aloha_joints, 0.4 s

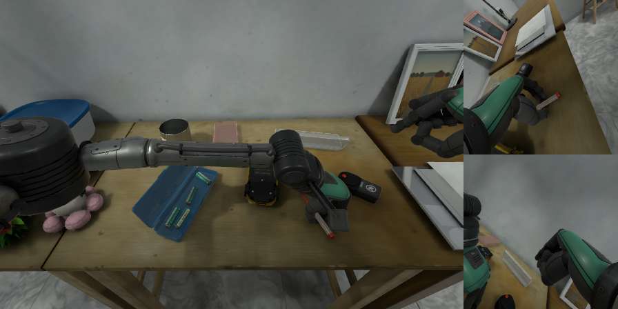R joints 89 104 -74 137 35 -7 58, 526 -247 214, 63 33 -71, 63 33 71, 0, tips 21 44 80, 17 48 125, 6 43 75, -10 40 66, -22 39 60. L joints 101 15 -95 97 71 -49 20, 479 -156 15, 0 0 -100, -38 93 0, 22, tips 15 -28 124, 24 -65 125, 6 -66 125, -10 -40 66, -22 -39 60. Torso joints 121. Base. Head 5 25. Camera 223 7 416, 74 7 -67, 8 -100 -2
[1.766, 0.253, -1.661, 1.688, 1.241, -0.851, 0.351, 0.23, 0.015, -0.028, 0.124, 0.024, -0.065, 0.125, 0.006, -0.066, 0.125, -0.010, -0.040, 0.066, -0.022, -0.039, 0.060, 1.546, 1.820, -1.283, 2.386, 0.607, -0.114, 1.008, 0.00, 0.021, 0.044, 0.080, 0.017, 0.048, 0.125, 0.006, 0.043, 0.075, -0.010, 0.040, 0.066, -0.022, 0.039, 0.060, 0.121, 0.000, 0.000, 0.000, 0.081, 0.429]

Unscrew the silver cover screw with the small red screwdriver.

[1.762, 0.253, -1.663, 1.685, 1.238, -0.848, 0.349, 0.19, 0.015, -0.032, 0.125, 0.024, -0.063, 0.125, 0.006, -0.064, 0.125, -0.010, -0.040, 0.066, -0.021, -0.039, 0.060, 1.544, 1.819, -1.281, 2.385, 0.608, -0.113, 1.007, 0.00, 0.021, 0.044, 0.081, 0.017, 0.047, 0.125, 0.006, 0.043, 0.075, -0.010, 0.040, 0.066, -0.022, 0.038, 0.060, 0.120, 0.000, 0.000, 0.000, 0.078, 0.429]
